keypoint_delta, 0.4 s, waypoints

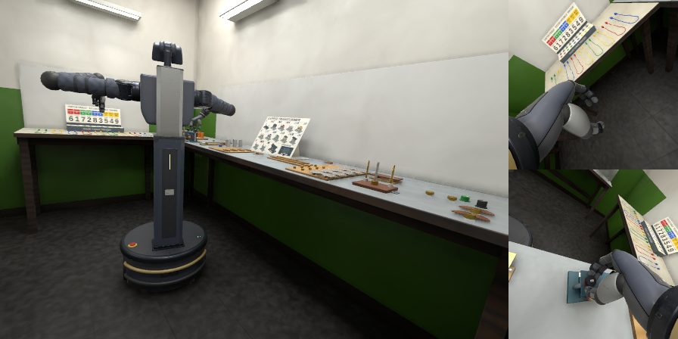R -506 98 2060, 0 100 0, -95 0 -31, 19, tips 14 29 124, 24 64 125, 6 62 125, -10 40 64, -21 39 57. L -1062 -2 1672, 0 100 0, 54 0 -84, 42, tips 15 -18 125, 24 -75 125, 6 -76 125, -10 -40 66, -21 -39 59. Base. Camera 1025, 2 19 98, 100 -8 0

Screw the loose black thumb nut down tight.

R501499498482501479513500523t503513496i499494498m499492497r500500495l500500497 L500500499496500505502500497t500500500i500500500m500500500l500500500 B500500500
